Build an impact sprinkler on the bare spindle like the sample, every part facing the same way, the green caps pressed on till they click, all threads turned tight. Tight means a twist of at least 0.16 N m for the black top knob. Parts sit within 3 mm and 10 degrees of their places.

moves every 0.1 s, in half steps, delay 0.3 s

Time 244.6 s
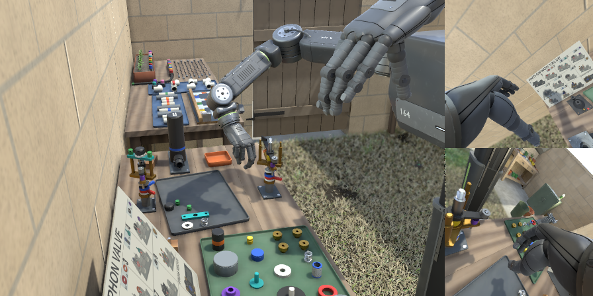C524 R511632514496600497559500419022t512522605i520557605m505557605r492533556l482532550e552557571 L539535356500600500596500529080t513510603i518411604m503410605r489410602l476412586e632515359

R467524478500582500500e503500505
R467524478500582500500
R467524478500582500500e497498493
R468524476498582500500e492498488
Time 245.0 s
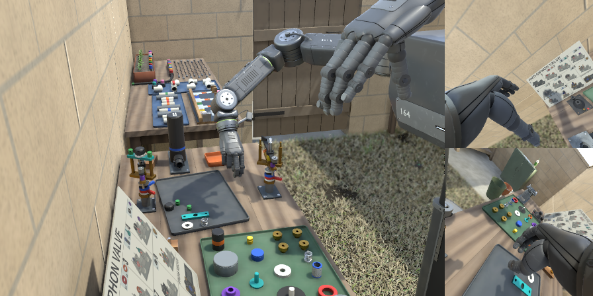C524 R505636511497600500517500402022t512522605i520557605m505557605r492533556l482532550e554560573 L539534357500600500596500529080t513510603i518411604m503410605r489410602l476412586e633515359

R468524476498582500500e483496481
R468524476498582500500e480498474 Le496500499
R468524474498582500500e482514475 Le496500497
R470524475498580502500
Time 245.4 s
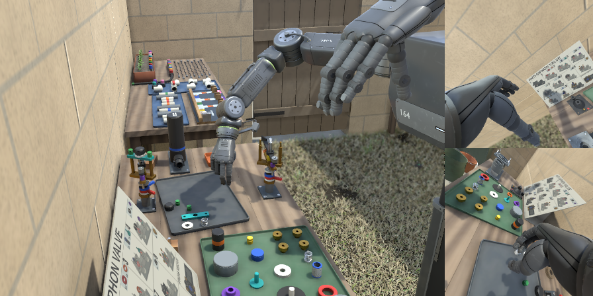C524 R500640508498600502472501404022t512522605i520557605m505557605r492533556l482532550e553559572 L539535356500600500596500529080t513510603i518411604m503410605r489410602l476412586e632515359

R468524474497582504500
R464522475497582504500
R464522475495584503500
R463522477495584503500
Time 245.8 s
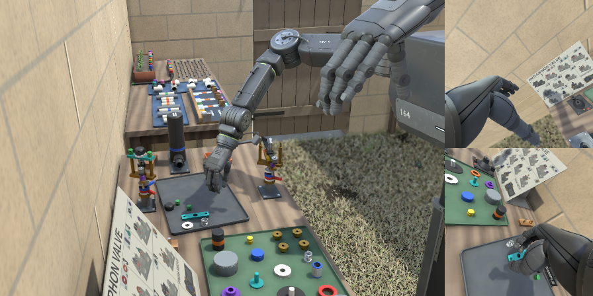C524 R494645504501600503433503426022t512522605i520557605m505557605r492533556l482532550e550560568 L539534356500600500596500529080t513510603i518411604m503410605r489410602l476412586e632515358

R465524478497580504500
R469522478497574504500
R480514484499554504500e480524452
R491506492
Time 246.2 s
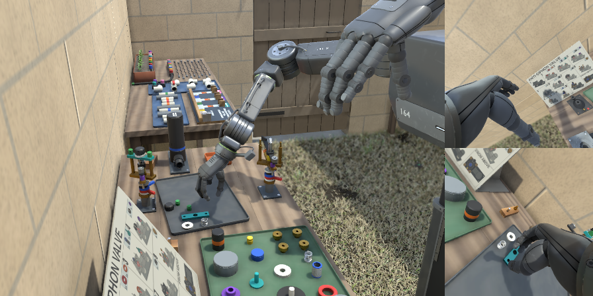C524 R488649500502600501407502463022t512522605i520557605m505557605r492533556l482532550e548569563 L539534357500600500596500529080t513510603i518411604m503410605r489410602l476412586e632515358

hold
hold
hold
hold
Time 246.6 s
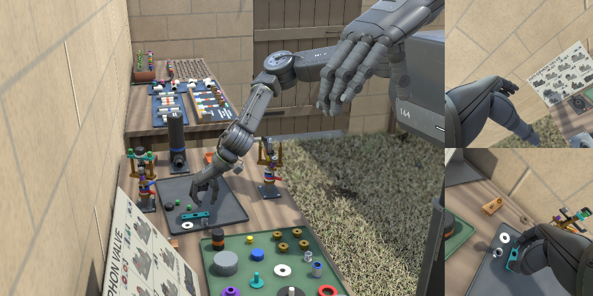C524 R484652497501600500400501495022t512522605i520557605m505557605r492533556l482532550e544573556 L539535356500600500596500529080t513510603i518411604m503410605r489410602l476412586e632515358

hold
hold
R500500502
hold
hold
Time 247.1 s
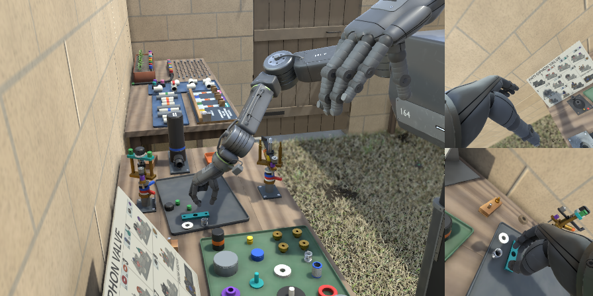C524 R484652497500600500400500497022t512522605i520557605m505557605r492533556l482532550e544573555 L539535356500600500596500529080t513510603i518411604m503410605r489410602l476412586e632515358

hold
R500512486t500498500i500502500m500501500
R497526473
R496540467
R497548473m500501500
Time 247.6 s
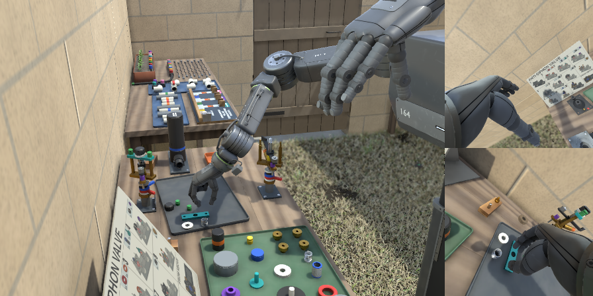C524 R484653497500600500400500497023t512522605i520557605m505557605r492533556l482532550e544574555 L539534356500600500596500529080t513510603i518411604m503410605r489410602l476412586e632515358

R499546484
R501540492
R502524498
hold
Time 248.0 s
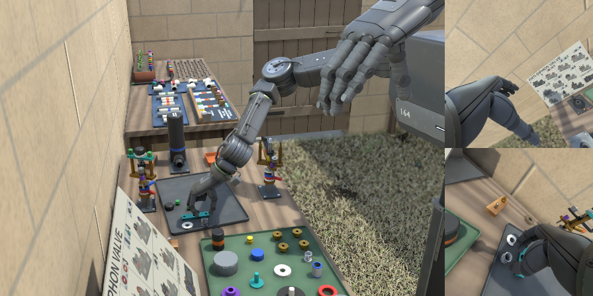C524 R483659492500600500400500496026t512520605i520559605m505558605r492533556l482532550e543577550 L539535356500600500596500529080t513510603i518411604m503410605r489410602l476412586e632515358

hold
hold
hold
Rt501506500i500495500m500495500
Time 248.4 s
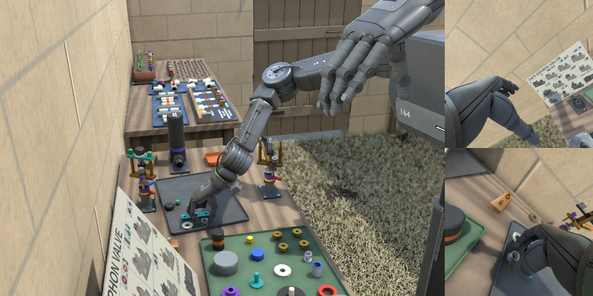C524 R483663492500600500400500496026t512520605i520559605m505559605r492533556l482532550e543581547 L539535356500600500596500529080t513510603i518411604m503410605r489410602l476412586e633515358

hold
Ri500494500m500495500
Rt500505500i500494500m500494500
Rt500501500i500494500m500494500
Ri500498499m500499499
Rt501507498i499498499m500499499r500500499l500501500
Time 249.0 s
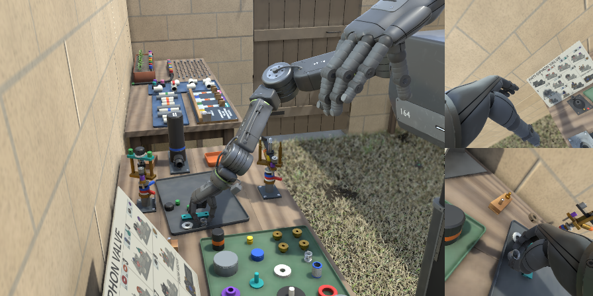C524 R483663492500600500400500496016t513525605i520554606m505554605r492533556l482532550e543581547 L539535356500600500596500529080t513510603i518411604m503410605r489410602l476412586e632515358

Rt501513496i499497498m500498498r500500498l500501498
R502496500t501513496i499495498m500496498r500500497l501500498
R502486500i499494498m499495498l501500498
R505474505500496500500i499493498r500500498l501500498
